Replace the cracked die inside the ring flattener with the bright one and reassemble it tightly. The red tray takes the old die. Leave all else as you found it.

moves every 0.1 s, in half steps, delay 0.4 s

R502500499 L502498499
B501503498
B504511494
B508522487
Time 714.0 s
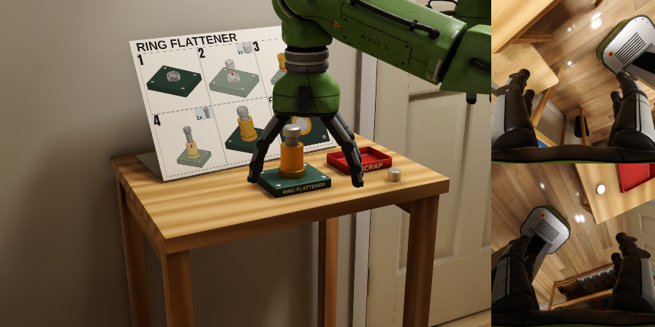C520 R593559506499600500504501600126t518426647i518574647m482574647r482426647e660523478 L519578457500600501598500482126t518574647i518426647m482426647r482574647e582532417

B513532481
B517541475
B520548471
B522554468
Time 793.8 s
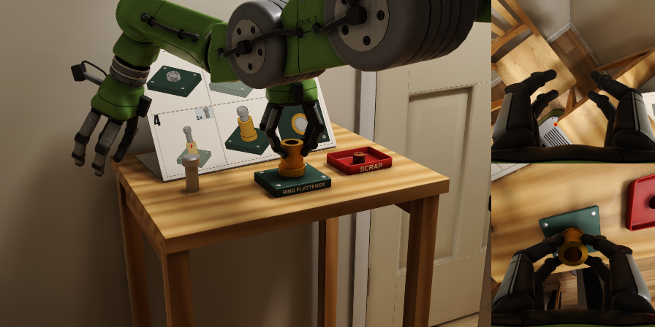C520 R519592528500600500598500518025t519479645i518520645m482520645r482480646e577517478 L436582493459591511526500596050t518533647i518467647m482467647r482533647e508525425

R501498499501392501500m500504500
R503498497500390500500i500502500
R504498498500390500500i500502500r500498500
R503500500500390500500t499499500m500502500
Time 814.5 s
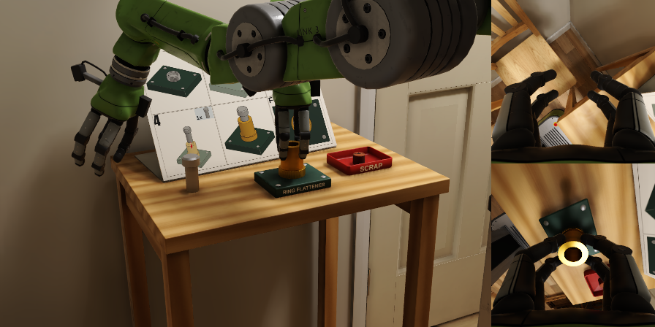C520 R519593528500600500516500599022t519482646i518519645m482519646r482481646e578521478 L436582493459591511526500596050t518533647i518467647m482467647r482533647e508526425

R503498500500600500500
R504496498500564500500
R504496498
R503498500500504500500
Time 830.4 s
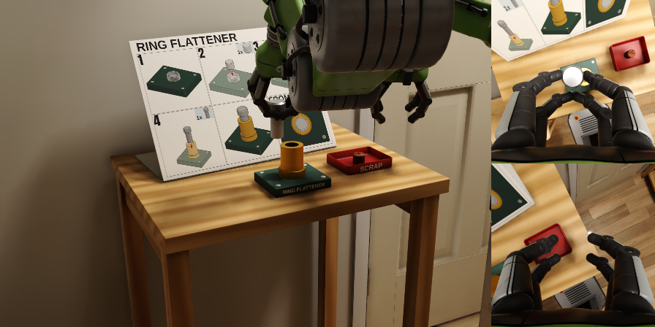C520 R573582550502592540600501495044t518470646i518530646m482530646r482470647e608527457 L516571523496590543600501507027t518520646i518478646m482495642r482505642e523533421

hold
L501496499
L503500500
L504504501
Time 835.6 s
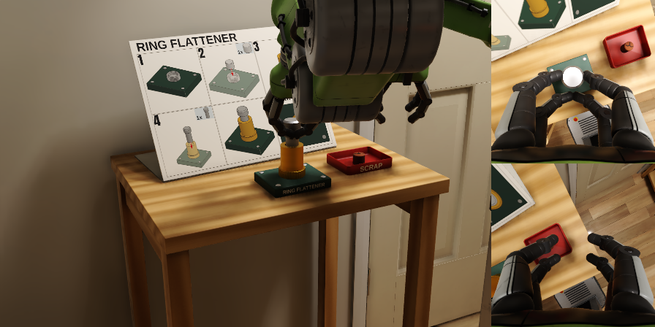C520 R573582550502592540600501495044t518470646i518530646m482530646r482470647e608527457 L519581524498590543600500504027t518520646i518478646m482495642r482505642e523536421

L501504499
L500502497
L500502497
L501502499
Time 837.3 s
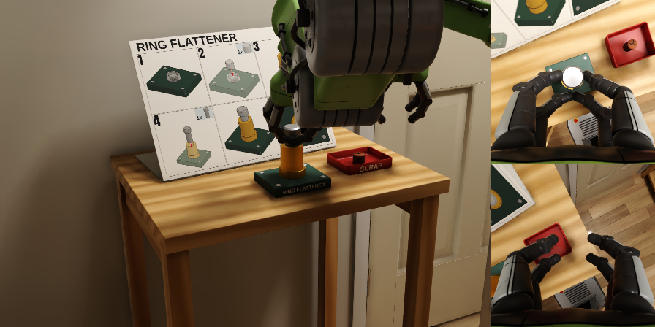C520 R573582550502592540600501495044t518470646i518530646m482530646r482470647e608527457 L519584524498590543600500504027t518520646i518478646m482495642r482505642e523537420

L499494499i498534485
L499496499i498534485
L500500500i498534485
L501502499i498534484
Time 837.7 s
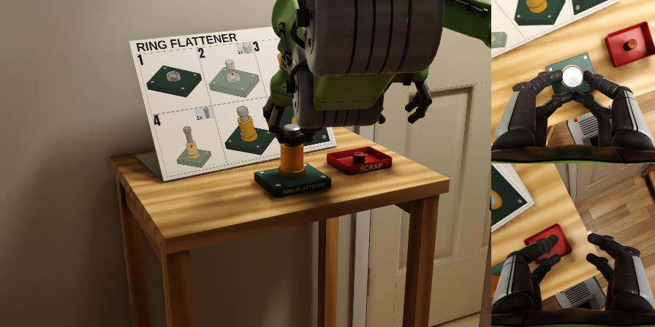C520 R573582550502592540600501495044t518470646i518530646m482530646r482470647e608527457 L519584523498590543600500504027t518520646i518478646m482495642r482505642e523537420

L500502497i498534485
Li498534485
L500502497i498534485
L499500499i498534485
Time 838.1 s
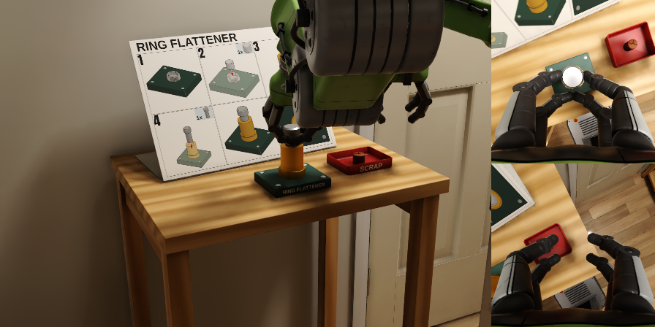C520 R573582550502592540600501495044t518470646i518530646m482530646r482470647e608527457 L519584524498590543600500504027t518520646i518477646m482495642r482505642e523537420

L497498500i498534485
L500498500i498534485
L503496503i498534485
Li498534485
L503496500i498534485
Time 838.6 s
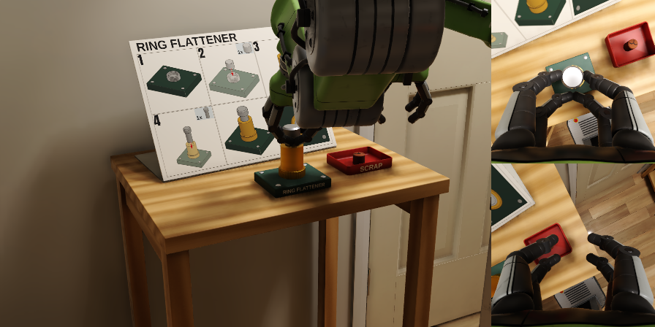C520 R573582550502592540600501495044t518470646i518530646m482530646r482470647e608527457 L519584524498590543600500504027t518520646i518477646m482495642r482505642e523537420

L504494498i498534485
Li498534485
L503498500i497534484
L503500500i497534484
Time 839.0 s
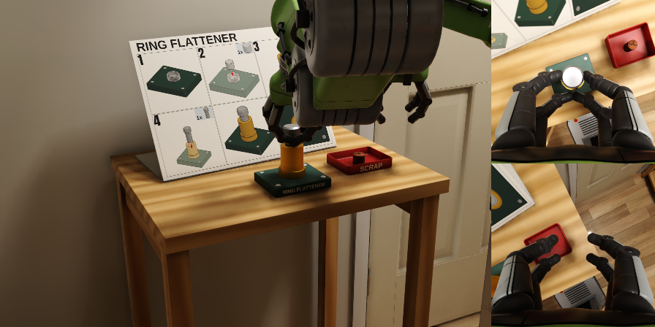C520 R573582550502592540600501495044t518470646i518530646m482530646r482470647e608527457 L519584524498590543600500504027t518520646i518477646m482495642r482505642e523537421

L503502497i497534484
L501504499t501477490i497534484
Li497534484
L501506499i497534485
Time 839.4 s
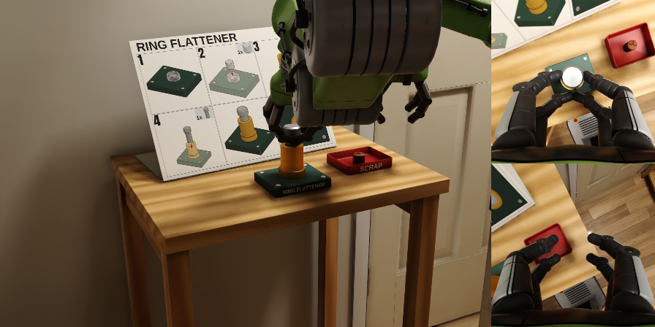C520 R573582550502592540600501495044t518470646i518530646m482530646r482470647e608527457 L519584524498590543600500504027t518520646i518477646m482495642r482505642e523537421

Li497534485
L501504499i497534485
L500504497i497534485
Li497534485
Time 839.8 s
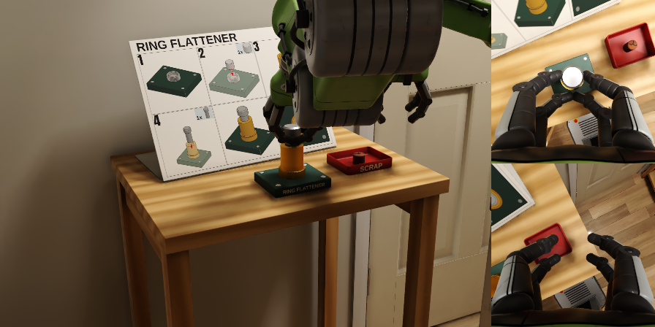C520 R573582550502592540600501495044t518470646i518530646m482530646r482470647e608527457 L519584524498590543600500504027t519520646i518477646m482495642r482505642e523537421

Li497534485
L501502496i497534485
Li497534485
L504500498i497534485
L506498497i497534485
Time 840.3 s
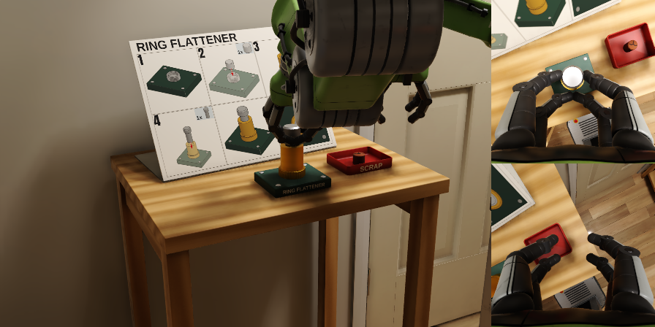C520 R573582550502592540600501495044t518470646i518530646m482530646r482470647e608527457 L519584524498590543600500504027t519520646i518477646m482495642r482505642e523537421

L504498496i497534485
L504496496i497534485
L503496497i497534485
L501498499i497534485
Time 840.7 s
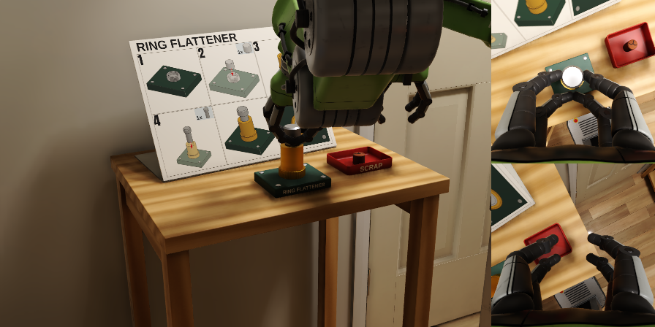C520 R573582550502592540600501495044t518470646i518530646m482530646r482470647e608527457 L519584524498590543600500504027t519520646i518477646m482495642r482505642e523537420

L501500499i497534485
L501502499i497534485
L501504499i497534485
L503504497i497534485
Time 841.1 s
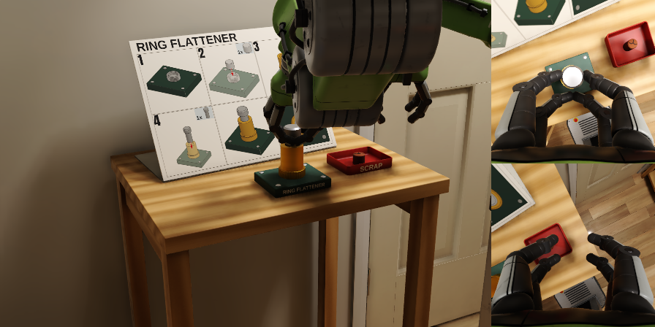C520 R573582550502592540600501495044t518470646i518530646m482530646r482470647e608527457 L519584523498590543600500504027t519520646i518477646m482495642r482505642e523537420

L504502496i497534485
L501500496i497534485
L500500497i497534485
Li497534485
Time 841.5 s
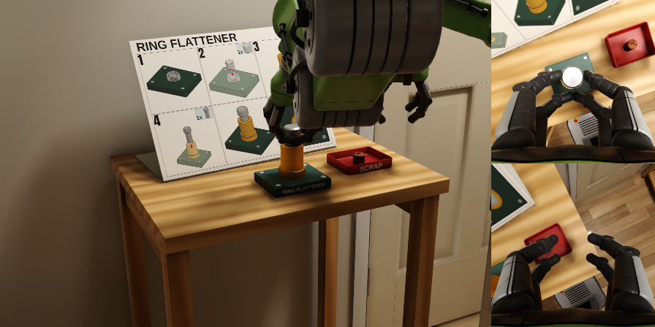C520 R573582550502592540600501495044t518470646i518530646m482530646r482470647e608527457 L519584524498590543600500504027t519520646i518477646m482495642r482505642e523537420

L500502497i498534485
Li498534485
L500504497i498534485
L501502496i498534485
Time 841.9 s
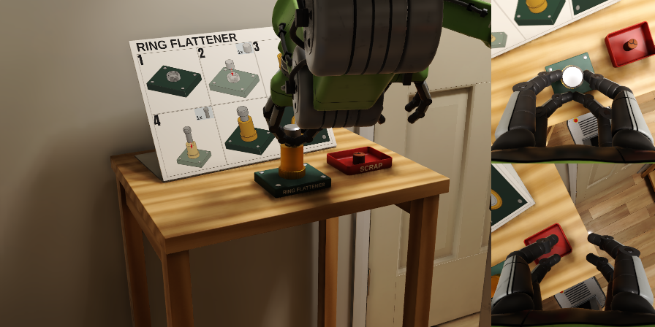C520 R573582550502592540600501495044t518470646i518530646m482530646r482470647e608527457 L519584523498590543600500504027t519520646i518477646m482495642r482505642e523537420

L498500496i498534485
L499500499i498534485
Li498534485
L500502497i498534485
Li498534485
Li498534485
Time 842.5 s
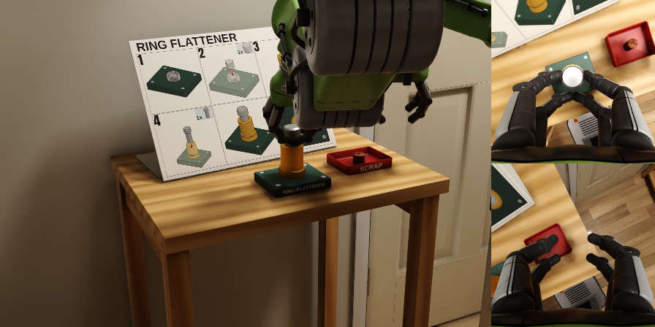C520 R573582550502592540600501495044t518470646i518530646m482530646r482470647e608527457 L519584523498590543600500504027t519520646i518477646m482495642r482505642e523537420

L499498499i498534485
L496498499i498534485
Li498534485
L499496499i498534485
L499496501i498534485
L499496501i498534484
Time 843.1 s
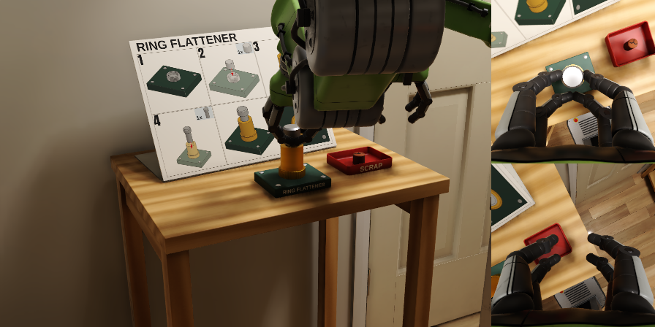C520 R573582550502592540600501495044t518470646i518530646m482530646r482470647e608527457 L519584523498590543600500504027t519520646i518478646m482495642r482505642e523537420

L499494501i498534484
L500494503i498534484
L501496501i498534484
L500500500i498534484
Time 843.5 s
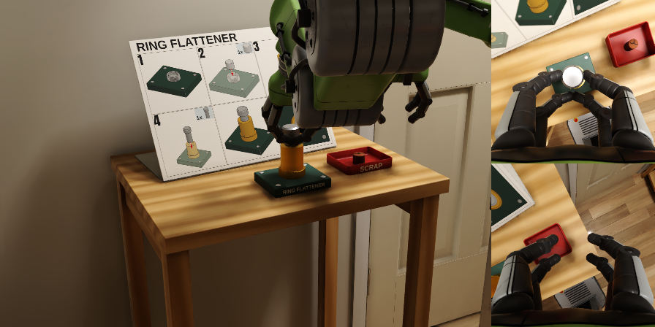C520 R573582550502592540600501495044t518470646i518530646m482530646r482470647e608527457 L519584524498590543600500504027t519520646i518478646m482495642r482505642e523537420

L499502499i498534484
L499502499i498534485
L501504499i498534485
Li498534485
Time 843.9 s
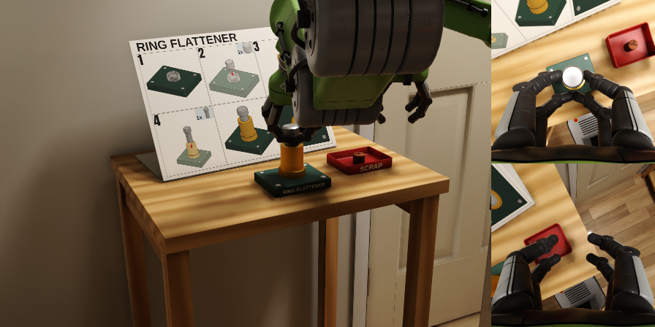C520 R573582550502592540600501495044t518470646i518530646m482530646r482470647e608527457 L519584524498590543600500504027t519520646i518478646m482495642r482505642e523537421

L500506497i498534484
Li498534484
L500504497i498534485
Li499534485
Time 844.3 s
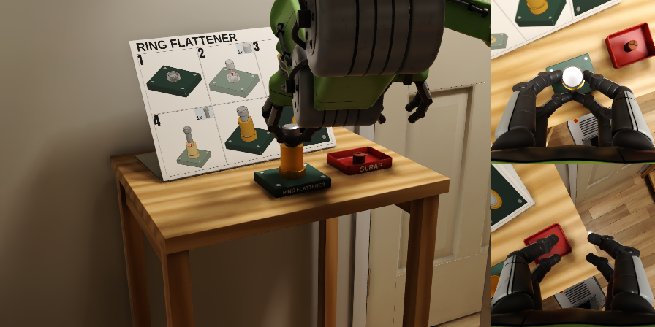C520 R573582550501592540600501495044t518470646i518530646m482530646r482470647e608527457 L519584524498590543600500504027t519520646i518478646m482495642r482505642e523537421

L500502497i499534485
L500500497i499534485
L500500500i499534485
L501498501i499534485
L503496500i499534485
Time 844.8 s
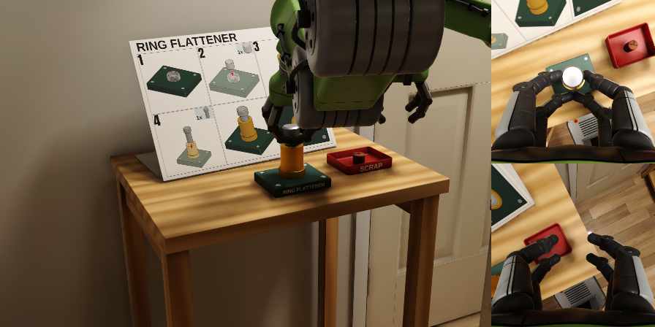C520 R573582550501592540600501495044t518470646i518530646m482530646r482470647e608527457 L519584524498590543600500504027t519520646i518478646m482495642r482505642e523537421

Li499534485
L501498499i499534484
L501500499
hold
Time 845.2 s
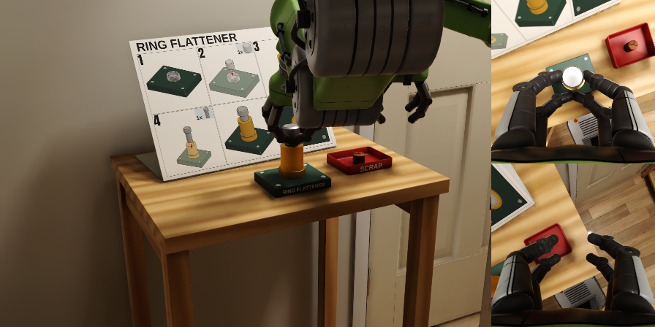C520 R573582550502592540600501495044t518470646i518530646m482530646r482470647e608527457 L519584524498590543600500504027t519520646i518478646m482495642r482505642e523537421

L500502497
hold
L503500500
L506498503
L504498501
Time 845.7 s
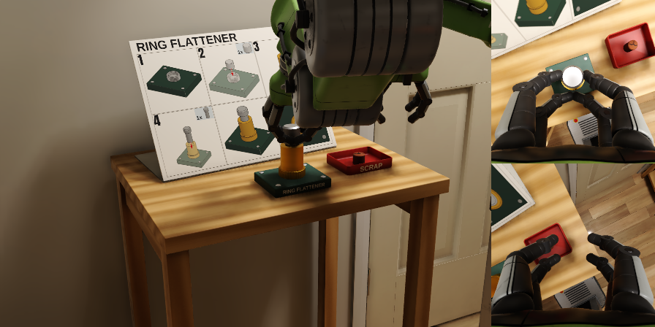C520 R573582550502592540600501495044t518470646i518530646m482530646r482470647e608527457 L519584524498590543600500504027t519520646i518477646m482495642r482505642e523537421

L504496498
hold
hold
L504500498
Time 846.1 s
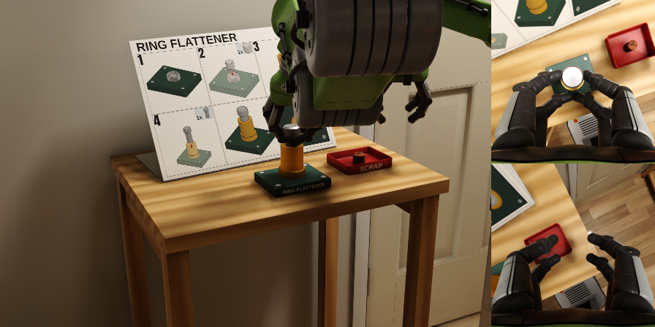C520 R573582550502592540600501495044t518470646i518530646m482530646r482470647e608527457 L519584524498590543600500504027t519520646i518477646m482495642r482505642e523537421

hold
L501502499
hold
L506500497
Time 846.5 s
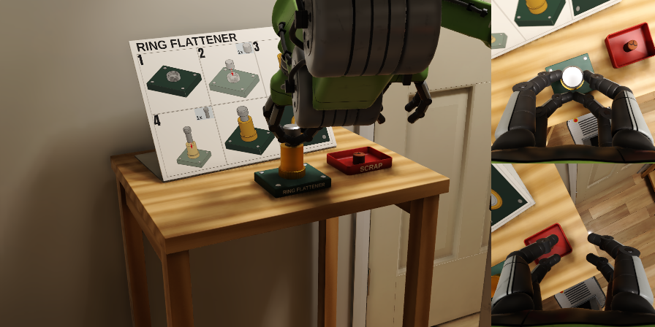C520 R573582550502592540600501495044t518470646i518530646m482530646r482470647e608527457 L519584524498590543600500504027t519520646i518477646m482495642r482505642e523537421

L508498497
hold
L507496498
L506496497
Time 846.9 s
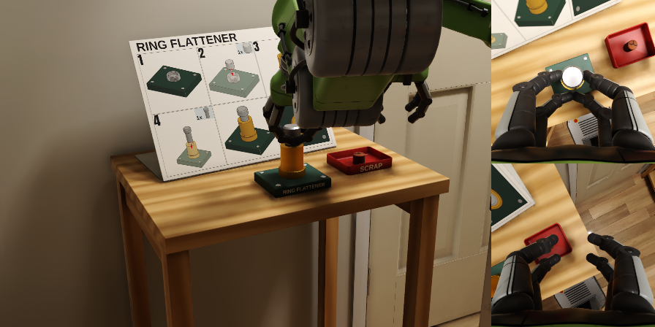C520 R573582550502592540600501495044t518470646i518530646m482530646r482470647e608527457 L519584524498590543600500504027t519520646i518477646m482495642r482505642e523537421

L503496497
L503498497
L503500497
L501502499
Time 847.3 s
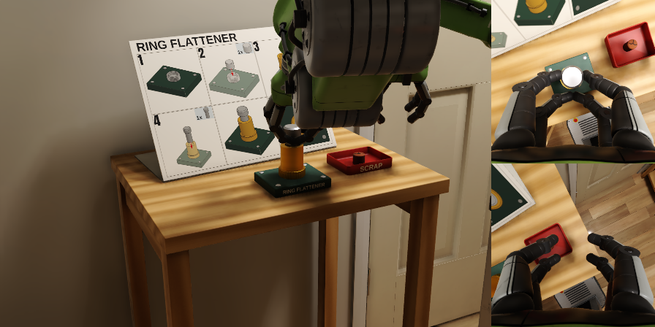C520 R573582550502592540600500495044t518470646i518530646m482530646r482470647e608527457 L520584524498590543600500504027t519520646i518477646m482495642r482505642e523537420

L504502498
L506502497
L506500497
L504498496
L501498496
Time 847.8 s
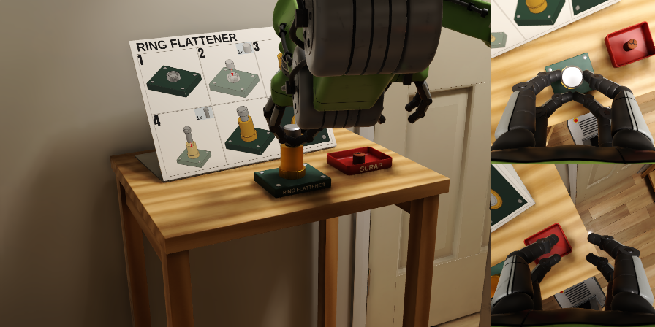C520 R573582550502592540600501495044t518470646i518530646m482530646r482470647e608527457 L520584523498590543600501504027t519520646i518477646m482495642r482505642e523538420

L503500497
L503502497
hold
hold
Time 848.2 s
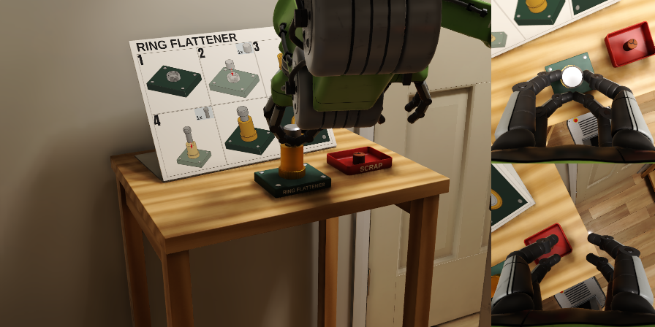C520 R573582550502592540600500495044t518470646i518530646m482530646r482470647e608527457 L519584523498590543600500504027t519520646i518477646m482495642r482505642e523538420

L501500496
L503500494
L501500496
hold
L500502497
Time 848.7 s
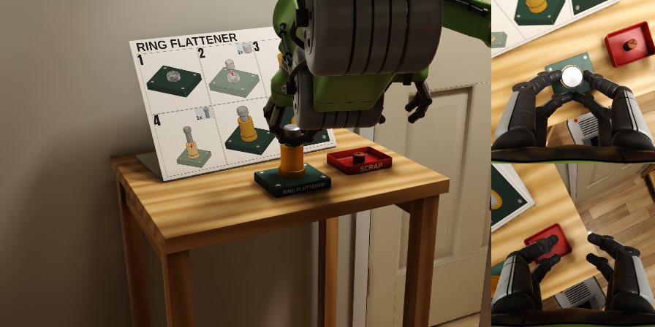C520 R573582550502592540600501495044t518470646i518530646m482530646r482470647e608527457 L519584523498590543600500504027t519520646i518477646m482495642r482505642e523538420

L501504499
L501502496
L500500494
L498500493
L500500494
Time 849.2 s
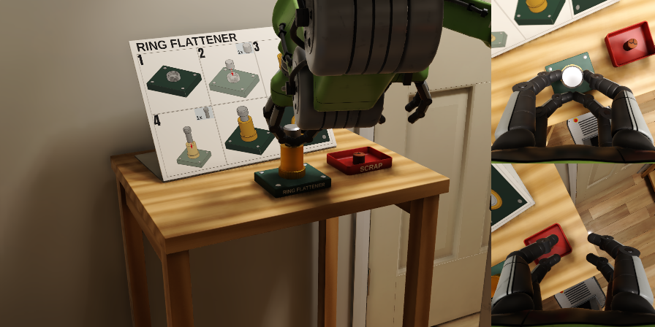C520 R573582550502592540600501495044t518470646i518530646m482530646r482470647e608527457 L519584523498590543600500504027t519520646i518477646m482495642r482505642e523538420

L500498497
hold
hold
L500500497
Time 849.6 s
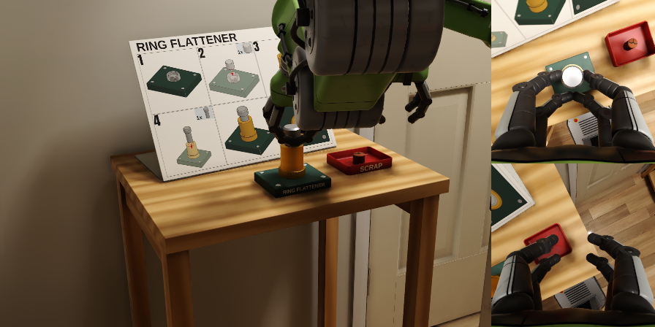C520 R573582550502592540600501495044t518470646i518530646m482530646r482470647e608527457 L519584523498590543600500504027t519520646i518477646m482495642r482505642e523538419

L500502497
L499502499
L497500497
L496498499
hold
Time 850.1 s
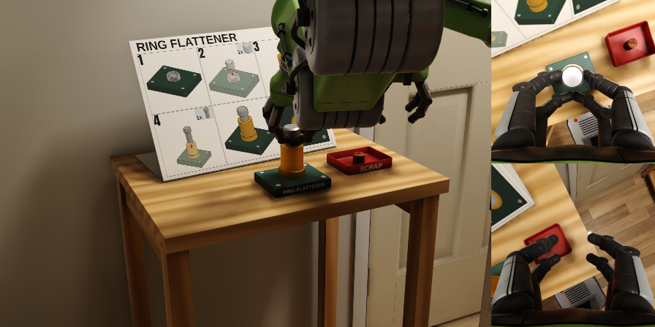C520 R573582550502592540600501495044t518470646i518530646m482530646r482470647e608527457 L519584523498590543600500504027t519520646i518477646m482495642r482505642e523538420

L497496500
L496496502
hold
L499494501
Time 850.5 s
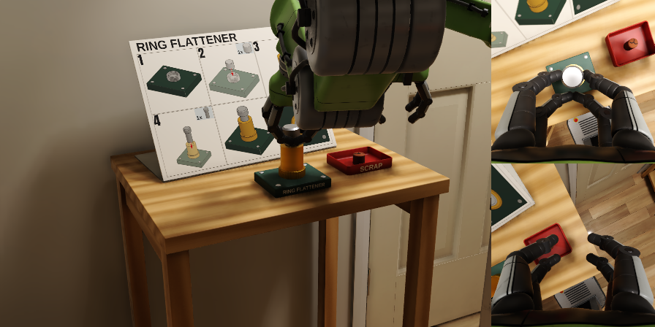C520 R573582550501592540600501495044t518470646i518530646m482530646r482470647e608527457 L519584523498590543600500504027t519520646i518477646m482495642r482505642e523538420

L497494500
L499496499
L500498500
L500500500
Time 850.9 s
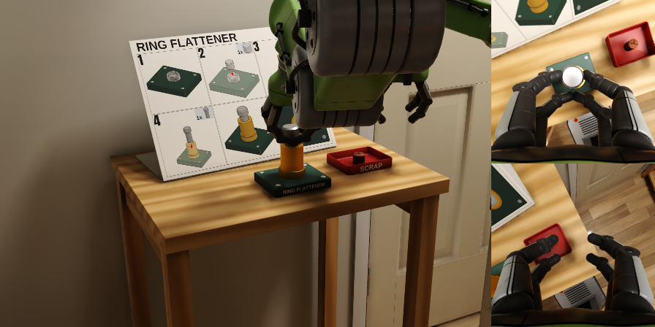C520 R573582550501592540600501495044t518470646i518530646m482530646r482470647e608527457 L519584523499591542600500504027t519520646i518477646m482495642r482505642e523537421

L499502499
hold
L499502499
L499500501
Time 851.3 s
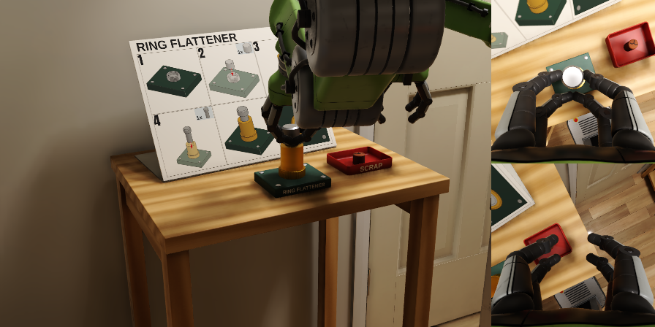C520 R573582550501592540600501495044t518470646i518530646m482530646r482470647e608527457 L519584524499590543600500504027t519520646i518477646m482495642r482505642e523537421

L499498501
L500498500t499477490i501534484
L501500499i501534484
L500502497i501534484
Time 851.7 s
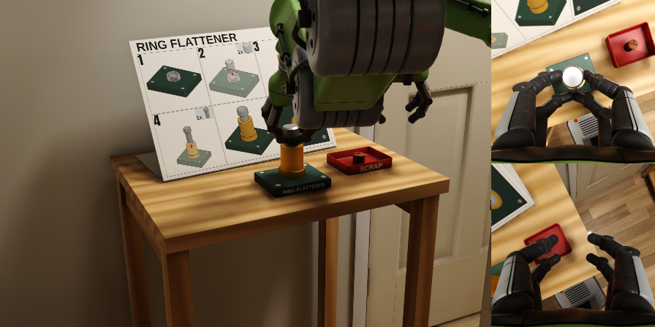C520 R573582550501592540600501495044t518470646i518530646m482530646r482470647e608527457 L519584524499590543600500504027t519520646i518477646m482495642r482505642e523538421

Li501534484
Li501534484
L501500501i501534484
L502500504i501534484
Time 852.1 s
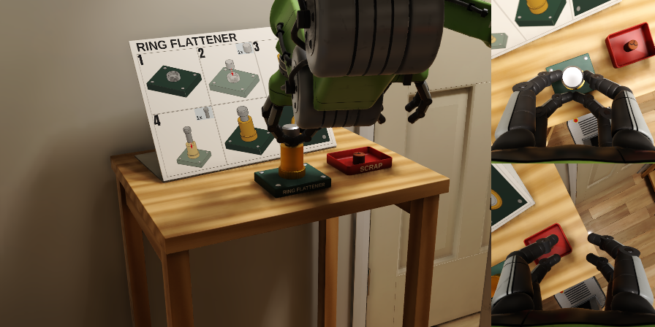C520 R573582550502592540600501495044t518470646i518530646m482530646r482470647e608527457 L519584524498590543600500504027t518520646i518477646m482495642r482505642e523538421

Li501534484
L501496499
L503496500
L503498500
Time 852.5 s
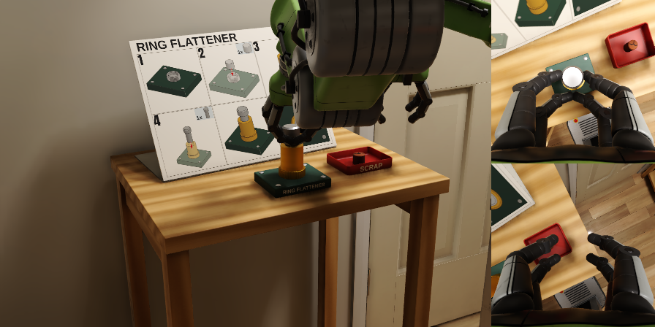C520 R573582550501592540600501495044t518470646i518530646m482530646r482470647e608527457 L519584524498590543600500504027t518520646i518477646m482495642r482505642e523538421

L501500499
hold
hold
L501496499t500479491i501532486m500514492r500486492
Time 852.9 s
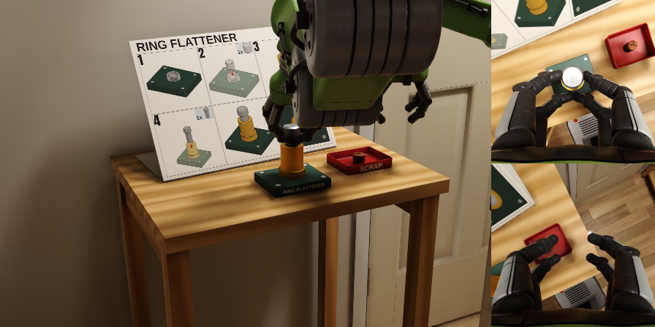C520 R573582550502592540600501495044t518470646i518530646m482530646r482470647e608527457 L519584524498590543600500504027t518520646i518477646m482495642r482505642e523537421

Lt500490497i500515496m500507497r500493497
L500498500t500501500i500500501m500500501r500500501
Li500499500m500499500r500501500
Lt500501500i500499500m500499500r500501500
Lt500502499i500498499m500498499r500502499
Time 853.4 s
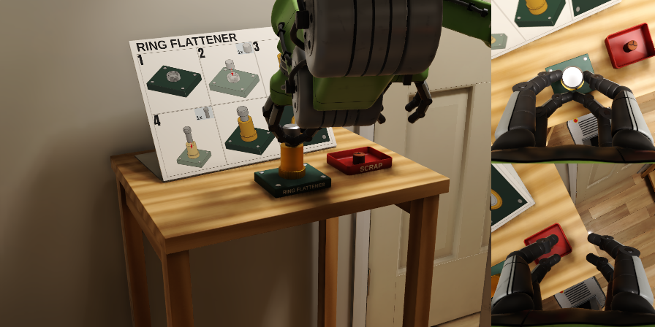C520 R573582550502592540600501495044t518470646i518530646m482530646r482470647e608527457 L519584524498590543600500504027t518520646i518477646m482495642r482505642e523537421

Lt500504500i500497500m500497500r500503500
Lt500510500i500491500m500483503r500517503
Lt500510500i500490500m500478504r500522504
L500494497t500507500i500493500m500480503r500520503
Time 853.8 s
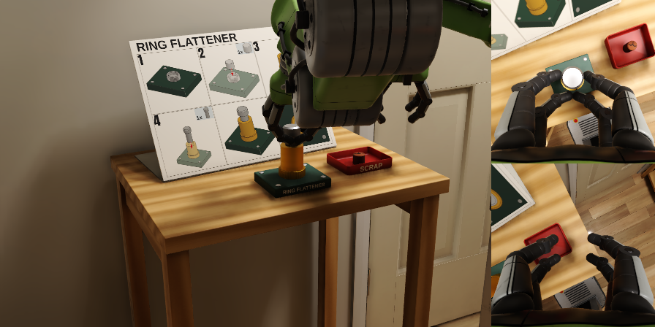C520 R573582550502592540600501495044t518470646i518530646m482530646r482470647e608527457 L519584524498590543600500504031t518522647i518475647m482493643r482507643e523537421

L500474497i500498500m500487502r500513502
L496454496500498500500i500501500
L472446483499492501500
L448448468497486500500
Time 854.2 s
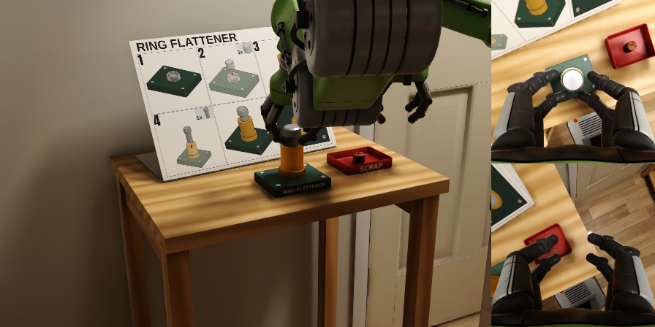C520 R573582550502592540600501495044t518470646i518530646m482530646r482470647e608527457 L519584524498590543600500504049t518532646i518467647m482477645r482523645e523537421

L429460456497480500500m500499500r500501500
L417474451497476500500
L414482448496476499500e492502482
L420484451496476499500e495502485
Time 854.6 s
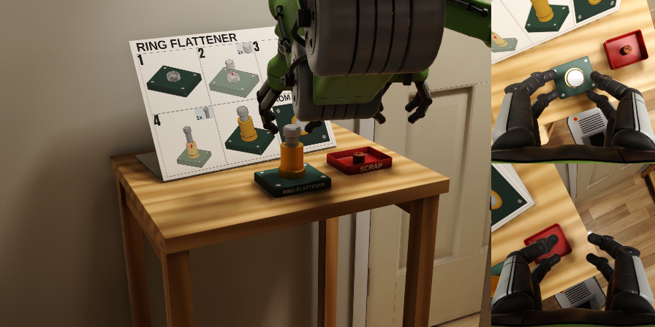C520 R573582550501592540600501495044t518470646i518530646m482530646r482470647e608527457 L515574522496590542600500508051t518533646i518467647m482468647r482532647e523534420

L438486461497482500500e497498489
L458492475499488501500e497496494
L480496487499492501500e499498499
L494498495e500500503
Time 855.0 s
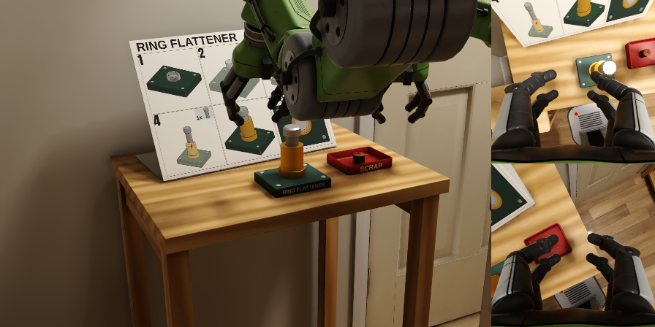C520 R573582550501592540600501495044t518470646i518530646m482530646r482470647e608527457 L497569512491591540597499524051t518533646i518467647m482467647r482533647e521534415

Le500500503
hold
hold
hold
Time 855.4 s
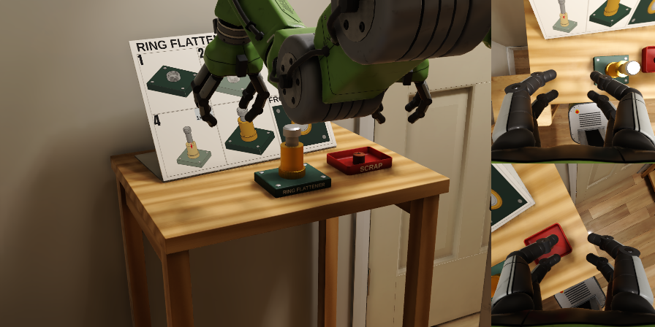C520 R573582550502592540600501495044t518470646i518530646m482530646r482470647e608527457 L489567507488592538595500532051t518533646i518467647m482467647r482533647e521534414

hold
hold
hold
hold
